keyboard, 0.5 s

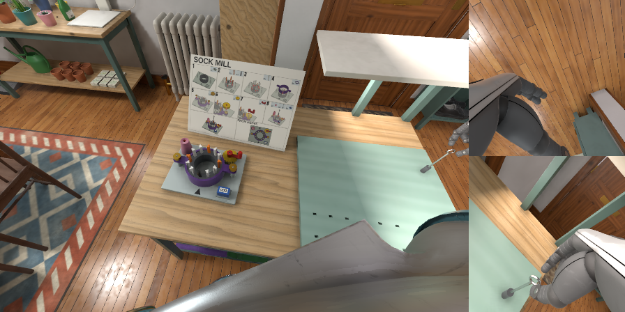R 695 492 391, 1 100 0, 4 0 100, 13, tips 15 27 124, 15 67 126, 6 44 74. L -248 787 -492, 15 25 -96, 18 -96 -22, 96, tips 15 12 123, 21 -106 124, 4 -106 125. Base. Head -21 54. Camera 1428, 0 81 59, 100 0 0

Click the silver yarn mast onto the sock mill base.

R> f9
